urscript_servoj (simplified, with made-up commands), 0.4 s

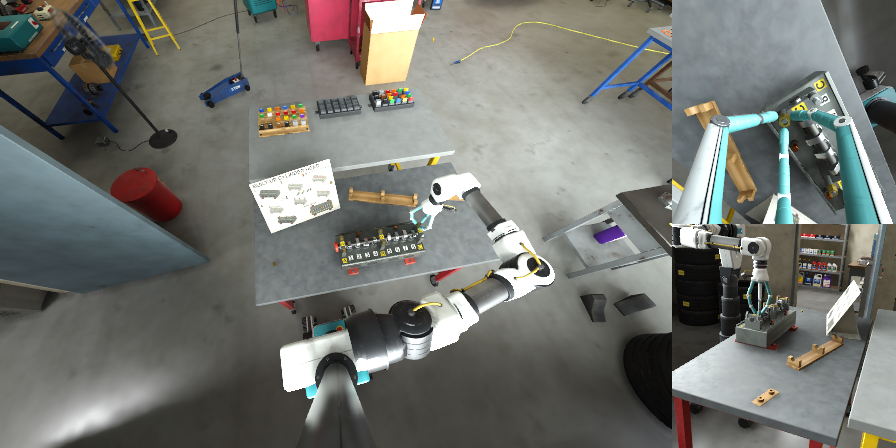R joints 58 85 -61 91 -93 86 70, 434 -523 184, 0 0 -100, -43 91 0, 23, tips 0 -18 199, 16 9 200, -15 9 199. Torso joints 433. Base. Camera 42 -27 1139, 45 -10 -89, -23 -97 -1
servoj([1.0052, 1.4851, -1.0631, 1.5873, -1.6222, 1.5050, 1.2233])
rq_move(222)
set_thumb([0.000, -0.018, 0.199])
set_index([0.016, 0.009, 0.200])
set_middle([-0.015, 0.009, 0.199])
set_torso([0.433])
set_base([0.000, 0.000, 0.0000])

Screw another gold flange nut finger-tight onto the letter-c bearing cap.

servoj([1.0351, 1.4855, -1.0988, 1.5892, -1.6239, 1.5013, 0.1236])
rq_move(220)
set_middle([-0.016, 0.009, 0.199])
set_torso([0.435])
